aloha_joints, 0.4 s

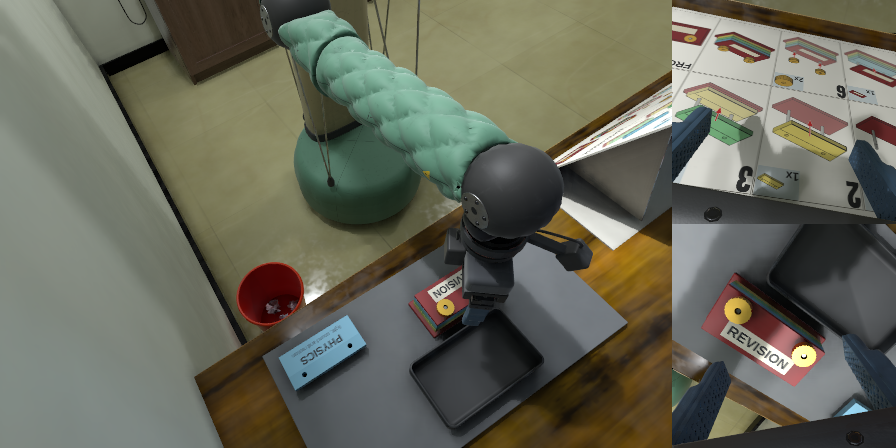R joints 31 6 -1 71 6 -101 128, 883 -314 124, 0 0 -100, 77 -63 0, 90. L joints 47 35 -55 93 55 -97 45, 806 195 245, 0 0 -100, 0 100 0, 110. Torso joints 930. Base. Camera 1019 -543 654, -51 20 -84, 50 86 -10
[0.817, 0.604, -0.961, 1.622, 0.968, -1.694, 0.788, 1.00, 0.536, 0.105, -0.011, 1.238, 0.098, -1.766, 2.232, 0.82, 0.930, 0.000, 0.000, 0.000]

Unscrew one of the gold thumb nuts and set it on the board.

[0.817, 0.604, -0.961, 1.622, 0.968, -1.694, 0.788, 1.00, 0.532, 0.101, 0.007, 1.226, 0.084, -1.753, 2.274, 0.45, 0.930, 0.000, 0.000, 0.000]
